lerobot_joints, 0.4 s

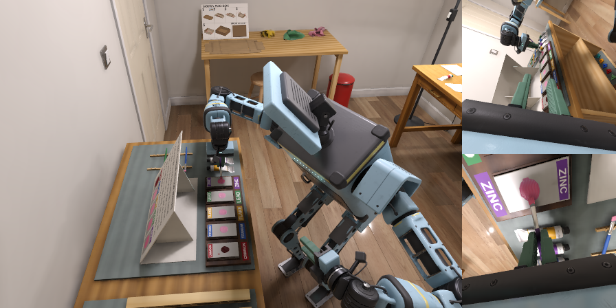R joints 139 71 -92 135 -80 105 3, 365 -330 84, -9 -16 -98, 87 -49 0, 8. L joints 70 72 -24 114 -29 71 -149, 416 231 192, -13 -97 -21, -12 22 -97, 28. Torso joints 258. Base. Camera 888 565 972, -42 -65 -63, -83 55 -1
{"right_j1.pos": 138.6, "right_j2.pos": 71.1, "right_j3.pos": -92.3, "right_j4.pos": 134.6, "right_j5.pos": -80.1, "right_j6.pos": 104.7, "right_j7.pos": 3.0, "right_grip.pos": 7, "left_j1.pos": 70.1, "left_j2.pos": 71.6, "left_j3.pos": -24.0, "left_j4.pos": 114.3, "left_j5.pos": -28.8, "left_j6.pos": 71.0, "left_j7.pos": -149.2, "left_grip.pos": 26, "t1.pos": 257.6, "forward.pos": 0.0, "left.pos": 0.0, "turn_left.pos": 0.0}

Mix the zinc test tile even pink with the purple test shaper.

{"right_j1.pos": 139.9, "right_j2.pos": 69.1, "right_j3.pos": -91.3, "right_j4.pos": 129.4, "right_j5.pos": -79.0, "right_j6.pos": 106.6, "right_j7.pos": 0.1, "right_grip.pos": 6, "left_j1.pos": 70.2, "left_j2.pos": 71.6, "left_j3.pos": -24.0, "left_j4.pos": 114.2, "left_j5.pos": -28.8, "left_j6.pos": 71.1, "left_j7.pos": -149.1, "left_grip.pos": 26, "t1.pos": 257.5, "forward.pos": 0.0, "left.pos": 0.0, "turn_left.pos": 0.0}
